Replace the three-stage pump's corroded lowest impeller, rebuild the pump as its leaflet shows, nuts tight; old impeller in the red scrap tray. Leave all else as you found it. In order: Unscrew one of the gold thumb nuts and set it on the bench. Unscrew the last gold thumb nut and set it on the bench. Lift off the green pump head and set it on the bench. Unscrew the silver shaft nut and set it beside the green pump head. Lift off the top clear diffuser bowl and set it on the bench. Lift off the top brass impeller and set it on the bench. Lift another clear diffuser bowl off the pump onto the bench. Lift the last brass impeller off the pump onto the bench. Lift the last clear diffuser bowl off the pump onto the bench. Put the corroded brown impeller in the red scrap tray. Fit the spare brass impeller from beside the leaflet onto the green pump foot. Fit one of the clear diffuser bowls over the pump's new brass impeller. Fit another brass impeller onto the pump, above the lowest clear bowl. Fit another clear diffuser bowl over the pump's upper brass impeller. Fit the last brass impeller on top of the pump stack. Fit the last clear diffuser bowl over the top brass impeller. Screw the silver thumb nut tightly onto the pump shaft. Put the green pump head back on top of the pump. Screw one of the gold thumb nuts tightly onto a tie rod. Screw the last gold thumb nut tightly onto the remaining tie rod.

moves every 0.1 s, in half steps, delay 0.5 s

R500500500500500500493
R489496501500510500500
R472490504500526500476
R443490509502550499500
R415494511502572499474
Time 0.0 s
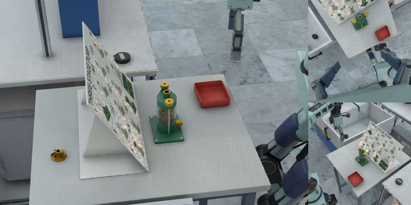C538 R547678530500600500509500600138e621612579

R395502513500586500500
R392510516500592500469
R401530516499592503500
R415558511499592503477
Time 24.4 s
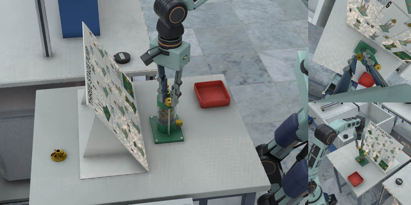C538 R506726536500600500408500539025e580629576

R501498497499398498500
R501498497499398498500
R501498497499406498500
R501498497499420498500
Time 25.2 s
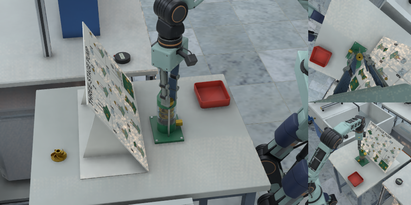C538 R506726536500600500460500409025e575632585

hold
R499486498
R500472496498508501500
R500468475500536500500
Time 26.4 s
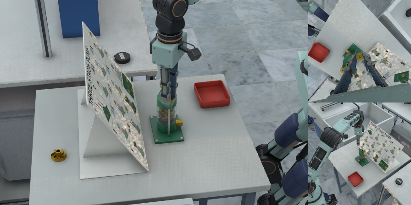C538 R506718525500600500441500419025e574633576

R500570475498592501500
R500574484498594501500
R500572488500592500500
R500572491500592500500
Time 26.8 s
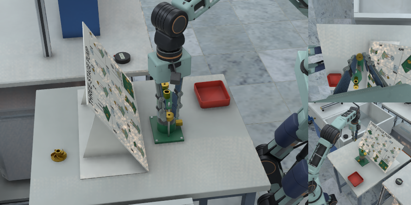C538 R505723510501600500403501477025e572639564

R500572496501588502500
R499564498501576502500
R500552500500554500500
R502538499500530500500
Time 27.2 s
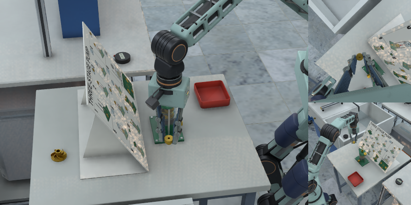C538 R505739505500600500411500545025e570643557

R500520500
R500508500
R500504500498500501510
R500502500500500500508
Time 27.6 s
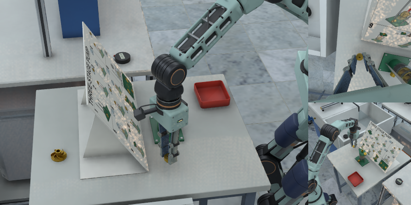C538 R505754504500600500453500588025e569648551

hold
R500500500500500500500
hold
hold
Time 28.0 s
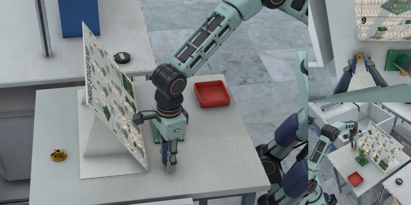C538 R505758504500600500460500592025e569649551

R500484500500508500500
R500462500500522500500
R499432503500550500500
R501414506500576500500
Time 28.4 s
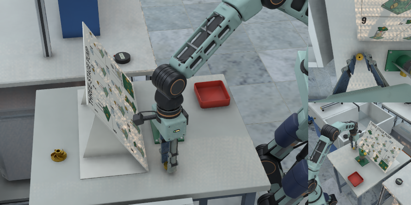C538 R505759504500600500460500592033e569649551

R499404514502590499500
R499404523502594499500
R498408538502596499500
R499414551500596500500
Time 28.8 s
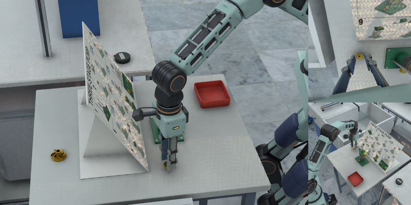C538 R505753504500600500472500596033e571645551

R498432570500594500500
R497450584502594499500
R497472593501594497500
R495490599502594499500
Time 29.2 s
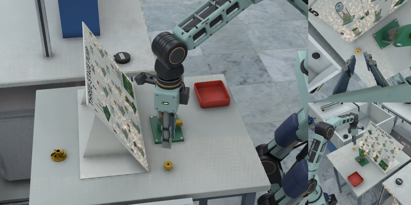C538 R505732508500600500539500592033e579637552

R496500603502594499500
R496504600502594499500
R497512593502588499500
R498518579502576499500
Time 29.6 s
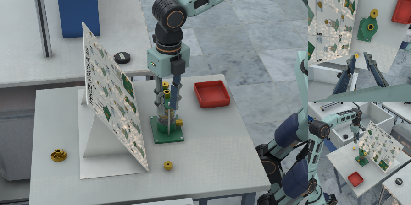C538 R504718524500600500591501542033e585630558

R499530556502556499500
R499536528501534502500
R500532509503516501500
R500520500502504499481
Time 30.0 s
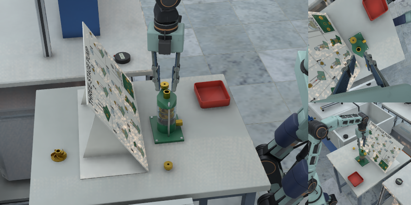C538 R504718546500600499596500473033e588627562

hold
R500502500
hold
hold
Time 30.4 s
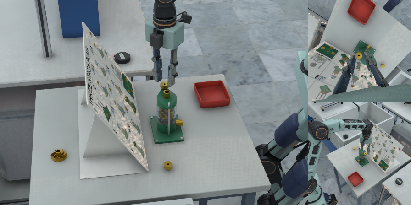C538 R503725557500600499580500440033e587627563

hold
hold
hold
R502500499500460500500
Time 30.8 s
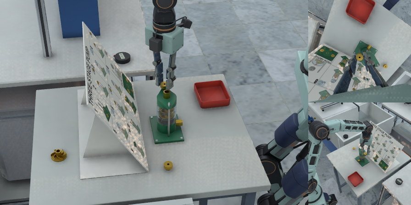C538 R503726557500600500579500439024e586628562

R502500499498420501500
R502500499498400501500
R502500499498392501500
R502500499500392500500
R502500499500390500500
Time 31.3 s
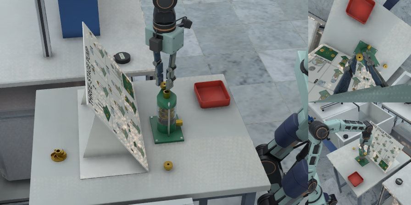C538 R503726557500600500582500442024e586628563

R502500499497390499500
R501500497497392499500
R501500497500392500500
R501498497500392500500
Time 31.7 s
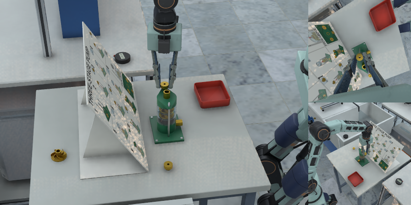C538 R503726557500600500599500514024e585627568

R501498497499390498500
R501498497499392498500
R501498497499392498500
R501498497497392499500
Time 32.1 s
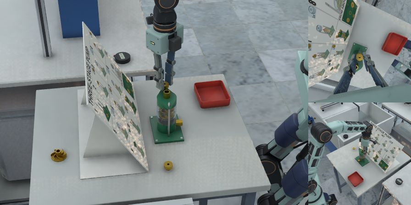C538 R503726557500600500557500582024e584626573

R501498497497392499500
R501498497499392498500
R501498497499390498500
R501498497497392499500
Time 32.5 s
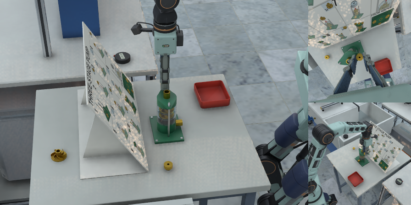C538 R503726557500600501477499597024e583626577

R501498497497392499500
R501498497499392498500
R501498497499390498500
R501498497499392498500
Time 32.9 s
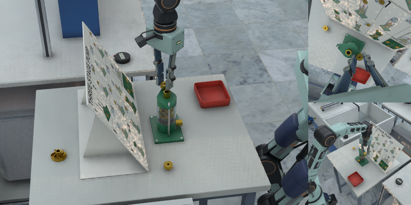C538 R503726557500600501413499549024e582626582

R501498497499390498500
R501498497499392498500
R501498497499400498500
R501498497499414498510
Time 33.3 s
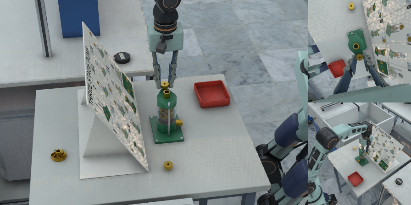C538 R503726557499600501405499470024e581627586

R501498497499450498506
R499498498
R498500501500498500500
hold
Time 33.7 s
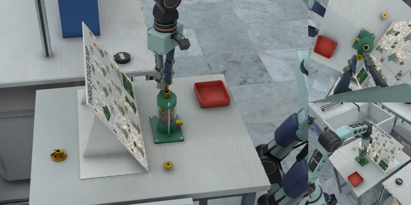C538 R503726557499600500457500410024e580628592

hold
R500500500500508500500
R501500502500540500500
R501500502500576500500
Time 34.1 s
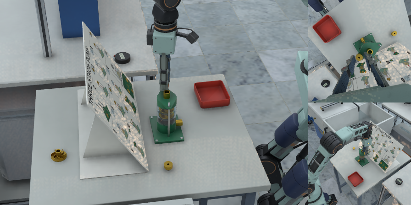C538 R503726556500600500487500401034e579629593

R500500500500596500500
R499502498500606500500
R500500500500610500500
R500500500502610499500
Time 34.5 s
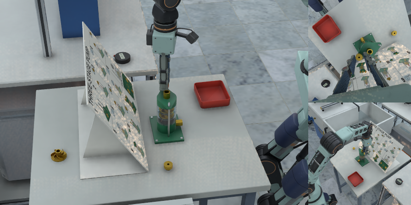C538 R503726556500600500482500402030e579629592

R500500500502608499500
R500500500500608500500
R500500500500608500500
R500500500500608500500
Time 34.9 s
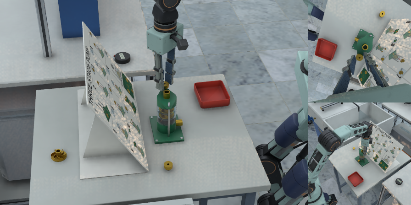C538 R503726557500600500420500440030e581627587

R500500500500608500500
R501500502500606500500
R500500500502608499500
R500500500502608499500
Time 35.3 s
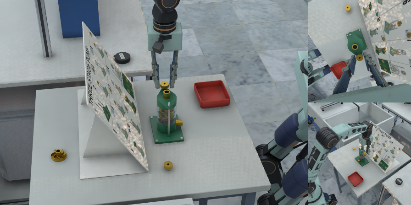C538 R503726557500600500402500519030e582627583

R500500500500610500500
R500500500500610500500
R500500500502608499500
R500500500502608499500
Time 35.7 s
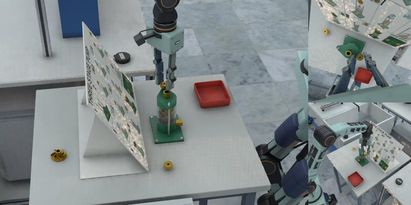C538 R503726557500600500446500584030e583626578

R500500500501608502500
R500500500501610502500
R500500500500610500500
R500500500500608500500
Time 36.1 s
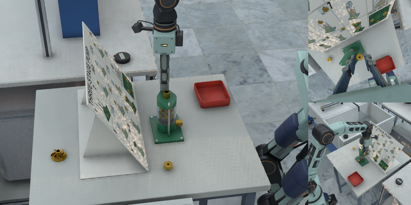C538 R503726557500600500527500596030e584626574

R500500500500610500500
R500500500502608499500
R500500500502600499500
R500502500500584500484
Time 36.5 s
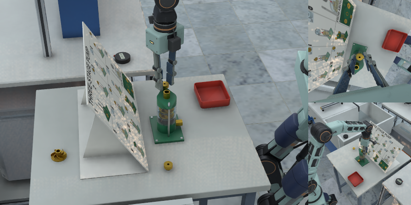C538 R503726556500600500589500546030e585626569

R501502502500550500500
R500500500500518500500
hold
hold
